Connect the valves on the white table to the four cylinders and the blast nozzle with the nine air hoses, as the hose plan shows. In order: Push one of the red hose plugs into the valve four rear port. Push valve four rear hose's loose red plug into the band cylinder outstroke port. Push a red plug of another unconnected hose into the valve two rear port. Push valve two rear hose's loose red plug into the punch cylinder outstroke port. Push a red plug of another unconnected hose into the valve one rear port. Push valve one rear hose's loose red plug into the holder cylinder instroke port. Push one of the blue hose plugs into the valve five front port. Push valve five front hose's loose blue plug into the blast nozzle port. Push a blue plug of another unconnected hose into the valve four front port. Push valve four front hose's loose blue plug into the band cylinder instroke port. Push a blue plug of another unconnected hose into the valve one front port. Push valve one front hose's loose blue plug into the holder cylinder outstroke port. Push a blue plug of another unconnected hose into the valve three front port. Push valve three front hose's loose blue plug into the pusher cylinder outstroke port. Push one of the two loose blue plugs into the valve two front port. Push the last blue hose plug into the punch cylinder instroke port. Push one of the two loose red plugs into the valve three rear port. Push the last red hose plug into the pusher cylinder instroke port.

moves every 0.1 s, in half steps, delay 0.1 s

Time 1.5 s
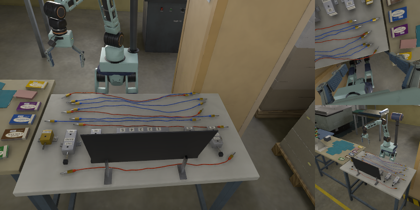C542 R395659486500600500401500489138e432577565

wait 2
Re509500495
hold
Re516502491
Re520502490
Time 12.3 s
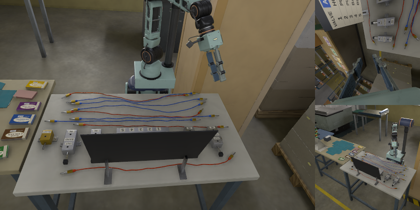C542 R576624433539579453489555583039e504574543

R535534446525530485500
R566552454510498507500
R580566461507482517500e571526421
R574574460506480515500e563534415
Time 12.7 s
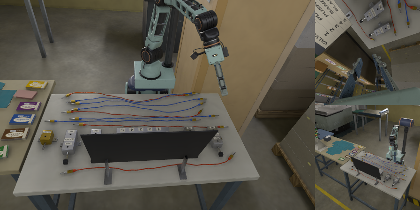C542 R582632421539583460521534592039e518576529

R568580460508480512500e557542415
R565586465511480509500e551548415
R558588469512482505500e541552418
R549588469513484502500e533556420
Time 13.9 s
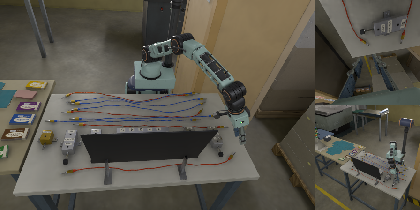C542 R611684403541591499485508599039e539613479

R502544487509496493500e491546467
R499538490507498494500
R500530492505498495500
R500522494505498495500
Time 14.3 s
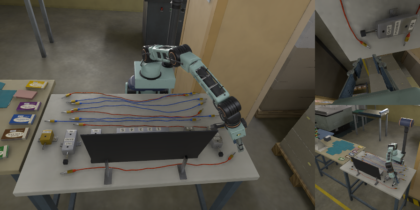C542 R612694400546589507483502599039e537623472

R499516496
R499508496
hold
hold
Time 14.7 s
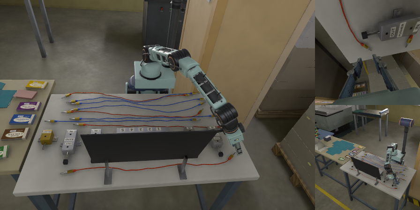C542 R612698399548587509482500598039e537627470

R498512499502500499496
R498526499
R499538496499500498500
R499540498
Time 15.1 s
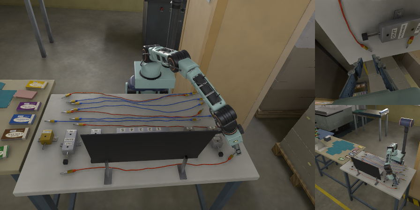C542 R611701399548587510482499598036e537629469

R498542499
R500542500
R500536500
R500524500
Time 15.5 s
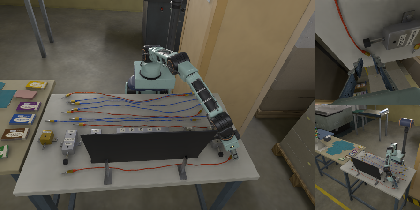C542 R611710398549587509482500598036e536631468

R500514500
R500510500
hold
hold
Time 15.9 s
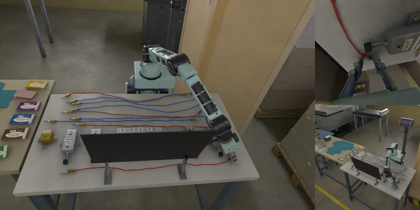C542 R611713398549587509482500598035e536632467

R500502500500502500490
R500502500500502500490
R500502500500500500466
hold
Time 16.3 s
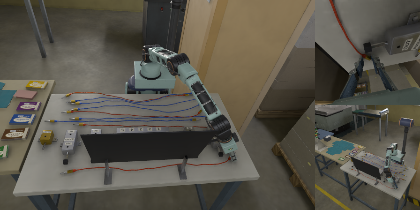C542 R611713398549587509483500598026e536632468

hold
hold
hold
hold
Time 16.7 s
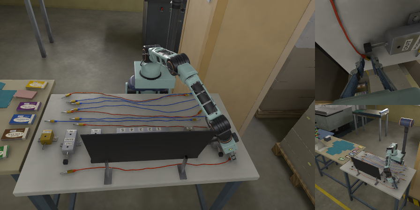C542 R611714398549587509482500598024e536632468

hold
R502506499
R504506499500502500500
R515506500500510500500
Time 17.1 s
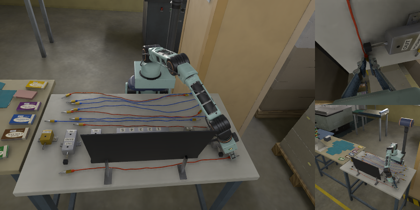C542 R611713398550586509482500598012e536632467

R526504503500518500500
R535504505500522500500
R534504503500524500500
R532502503500524500500
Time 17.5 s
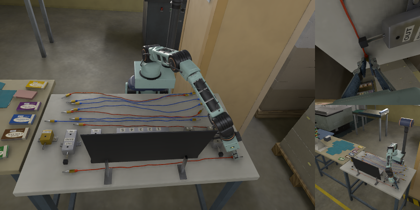C542 R616713399550586502496500600012e538628470

R530502502500522500500
R520502503
R508502500500504500512
hold
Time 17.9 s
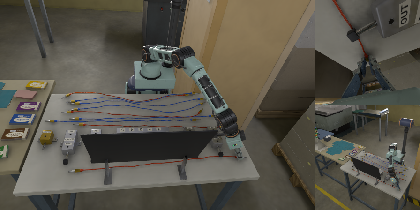C542 R621713399550586496508500600012e541625473

hold
R500498500
R500496500
R500486500
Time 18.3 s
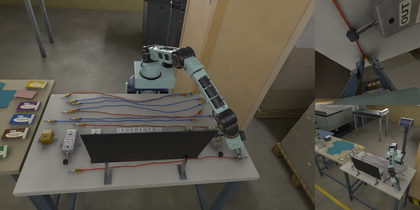C542 R621713399550586496508500600024e541625473

R500472500501498498534
R498458499500496494500
R494452500501496489500
R485464498501494481500
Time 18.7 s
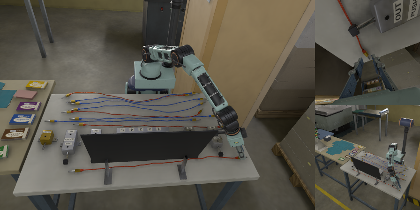C542 R621707399553585497507500600039e540623473

R479482498501490473500
R474494495499488469500
R474496497501486466500
R476498496501488468500
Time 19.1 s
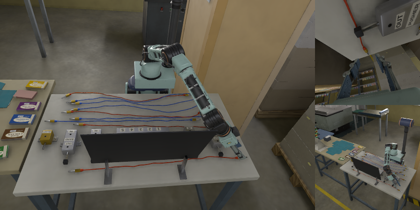C542 R616702399569573501499499600058e528621470

R478500496501490475500
R483498499500492479500
R487498499500494485500
R494500500500496492500
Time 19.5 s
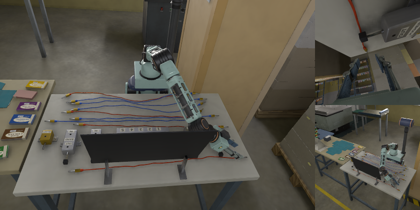C542 R612702398581559507492500600058e517626465

hold
hold
hold
R506508498501502502464
R512518499
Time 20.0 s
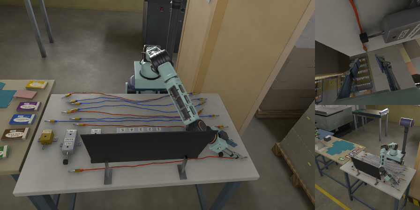C542 R611702398582557507491500600058e515628464

R516526499500504500500
R516530499500506500500
R513532501
R508532500
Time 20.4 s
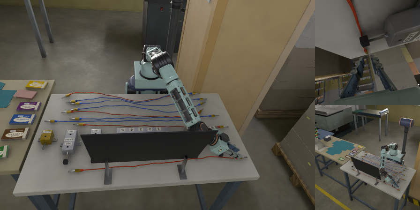C542 R614707398582558505494500600022e517630463

R501526498
R500522500
R500518500
R500516500
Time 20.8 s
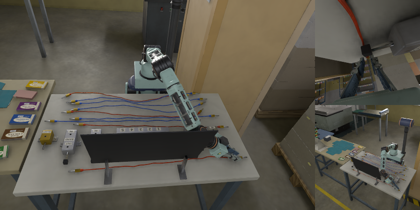C542 R615713398582558505494500600022e517634462

R500510500
hold
hold
R500504500
R500502500501500502490
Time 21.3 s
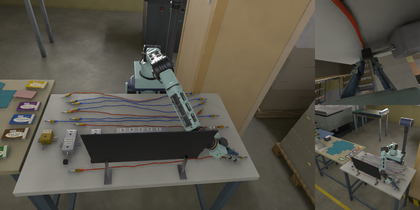C542 R615714398582557505494500600022e517635461

R500502500501500502490
R500502500500500500480
hold
hold
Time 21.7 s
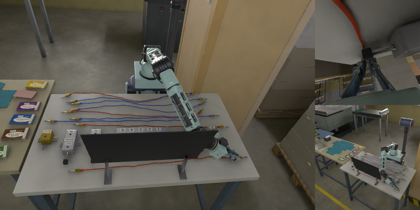C542 R615714398582557505494500600012e517634462

hold
hold
Re512494505
Re526488509
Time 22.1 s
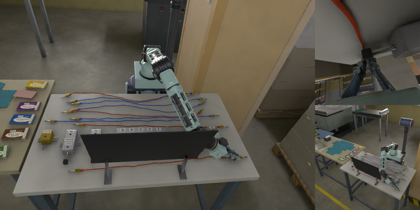C542 R615714398582557505494500600011e517634462

Re534486511
R502502501e537486514
Re539490514
Re542492515
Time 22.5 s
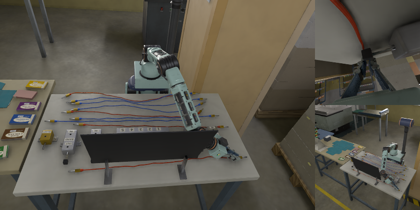C542 R615714398582557505494500600011e524632464

Re542494515
Re542498515
R501500498e537502512
R504500491e520510503
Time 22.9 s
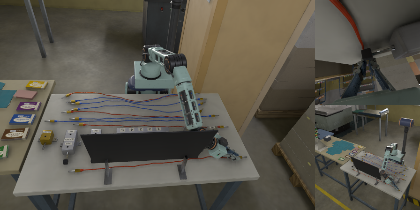C542 R615714398582557505494500600011e532631466

R504498484e503516495
R503498482e498518492
R501492483
R501476487
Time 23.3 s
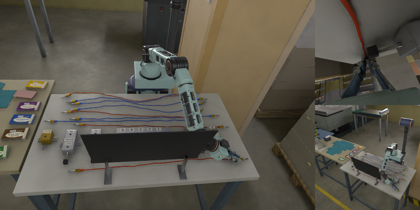C542 R616714395582558505494500600011e534634466

R497456490499500502500
R495432491
R495416491499498502500
R495406489497498503500
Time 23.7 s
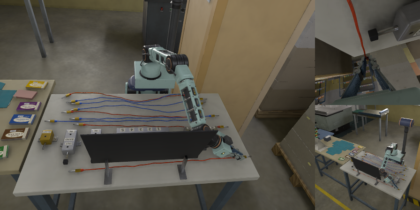C542 R615703392581559505494501600011e534631467

R494402493497496503500
R491406511497496503500
R487424535499498502500
R484452569499498502500
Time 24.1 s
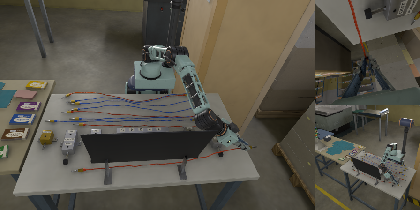C542 R614682393579561505492503600011e533623471

R483478592499498504500
R483490602499498504500e491410577
R482492605499496504500
R482494603499496504500
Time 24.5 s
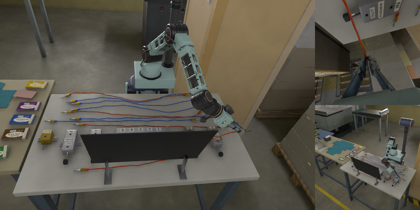C542 R610677413578562504491504600011e530602485

R481494601499496504500
R479492602497496505500
R466492593496494507500
R441494571490490515500
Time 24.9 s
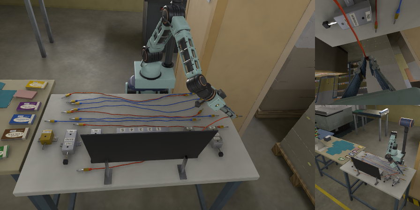C542 R605675435576564504489507599011e525588502

R418496546484484523500
R406494529483482528500
R401496518481482528500
R398496514481482528500
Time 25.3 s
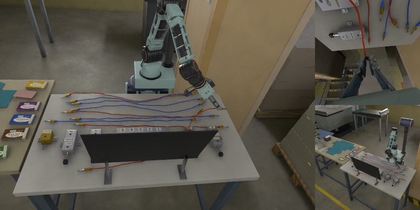C542 R590674444566575503479515597011e519580516

R398496513481484528500
R399494512479484529500
R399494512479482529500
R399494512479484529500
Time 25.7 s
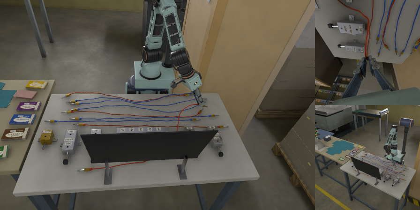C542 R566673449548588497462524589011e512576527

R397496511480484531500
R399494512480484531500
R399494512481484528500
R398494513481484528500
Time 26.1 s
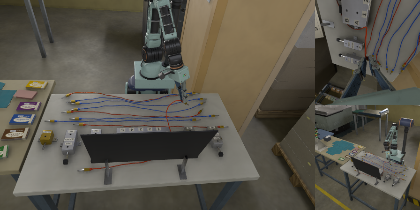C542 R547672452532594489447527581011e506574540

R398492513479484529500e462502557
R399492512479484529500
R399492512479484529500
R397492511480484531500
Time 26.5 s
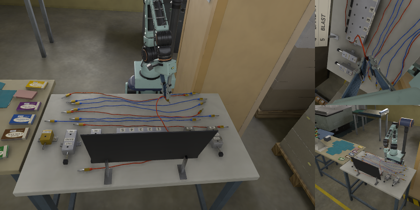C542 R523670456513596476431526567011e498574553

R400492514481484528500
R399492512479484529500
R398492513479486529500
R399492510479486529500
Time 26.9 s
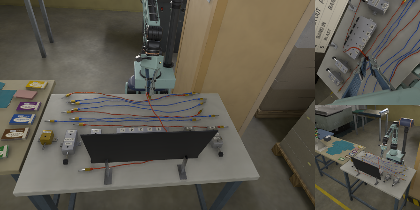C542 R501669459498592461418520554011e493577568

R409492495480486526500e491516542
R438494457487490520500e502496485
R471496419493494512500
R496498397496498507500
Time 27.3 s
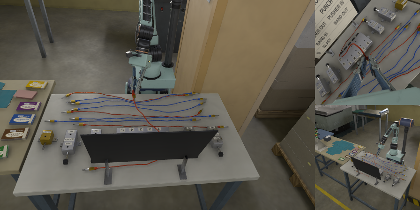C542 R485667455488586450411512544011e491580575

R507498394
R514498396
R515500392
R515502392
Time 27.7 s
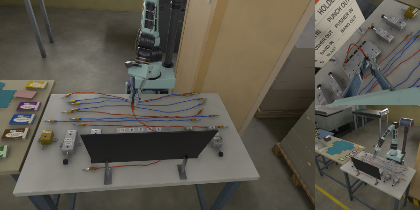C542 R486667432486585450410511543011e498574552

R513510401
R511534416497498503500
R507560436493496506500
R503574466491496507500
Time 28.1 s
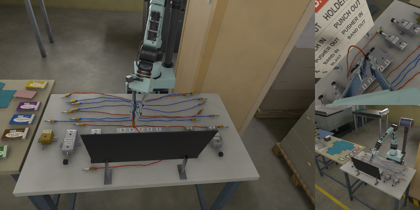C542 R489673412485585449410509542011e508576529

R501574489493496506500
R502562499495496504500
R501544502497498503500
R501520502
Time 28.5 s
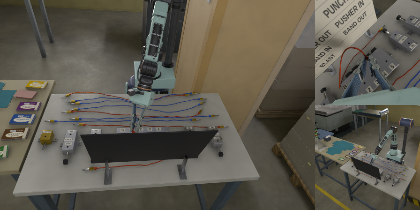C542 R489687410483582445408507539011e512578520

R500504500
hold
hold
R500502500
R498504501
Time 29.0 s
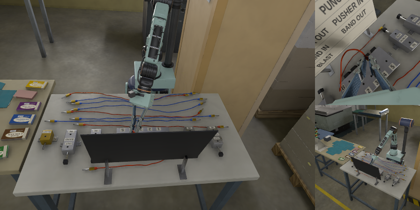C542 R489689410483581445408507539011e513579518

R496508499498500499500
R496510499
R496510499
R498510501500498500500
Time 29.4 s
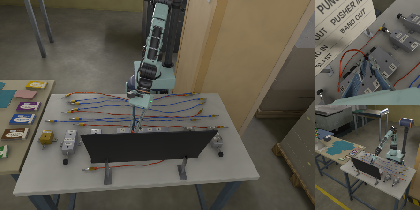C542 R488690410483581444408508539011e512579517

R498510501
R500510500
R502510499
R500508500
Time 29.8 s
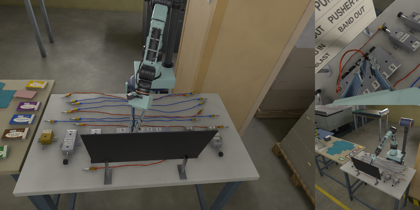C542 R488692410484581444408508538011e512579516

hold
hold
hold
R500508500
R500518500
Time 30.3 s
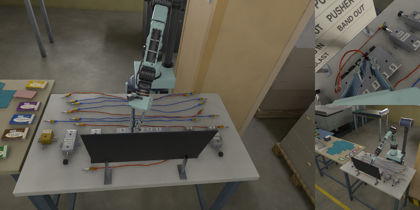C542 R488693410484581444408508538011e512580515

R500522500
R500524500
R500530500
R500530500
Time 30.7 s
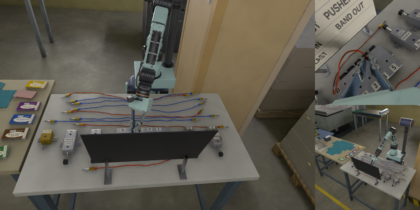C542 R488696410484580443408508538011e513581513

R501538502504500499500
R501544502
R501546502
R500540500
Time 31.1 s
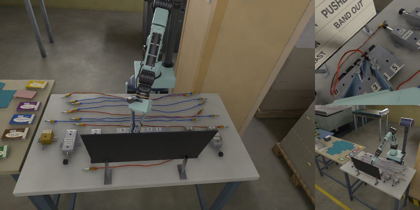C542 R488699410484579441408509538011e513581511

R500536500
R500534500
R500524500
R500512500
